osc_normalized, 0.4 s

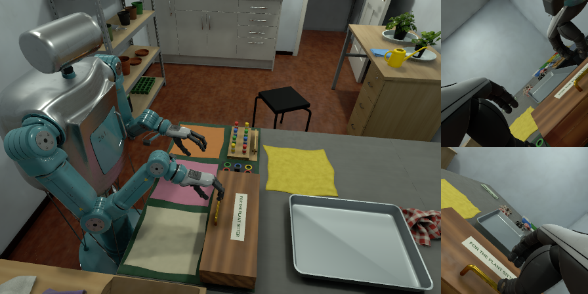R 553 -154 181, 34 0 -94, 94 -1 34, 32, tips 15 24 125, 21 70 125, 4 70 125. L 454 57 191, 56 -9 -82, -81 12 -57, 64, tips 15 -8 125, 21 -86 126, 4 -86 125. Base. Camera 652 -748 927, -9 75 -66, 99 12 0

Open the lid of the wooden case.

[-0.005, 0.001, -0.055, 0.002, -0.013, 0.001, 0.34, 0.000, 0.000, 0.000, 0.000, 0.000, 0.000, 0.000, 0.000, 0.000, -0.005, -0.001, -0.054, 0.000, 0.000, 0.000, -0.33, 0.000, 0.000, 0.000, 0.000, 0.000, 0.000, 0.000, 0.000, 0.000, 0.000, 0.000, 0.000]
